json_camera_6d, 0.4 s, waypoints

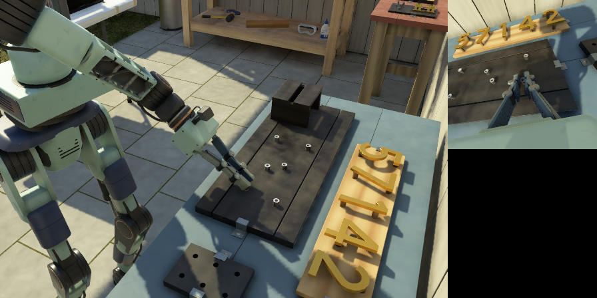R 44 67 908, 71 69 12, -40 54 -74, 12. Base. Camera 633, 0 -80 -60
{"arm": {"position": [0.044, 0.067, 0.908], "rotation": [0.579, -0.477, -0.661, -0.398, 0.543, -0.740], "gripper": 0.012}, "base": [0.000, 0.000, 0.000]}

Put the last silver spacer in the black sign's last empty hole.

{"arm": {"position": [0.044, 0.070, 0.910], "rotation": [0.578, -0.473, -0.665, -0.404, 0.542, -0.737], "gripper": 0.001}, "base": [0.000, 0.000, 0.000]}
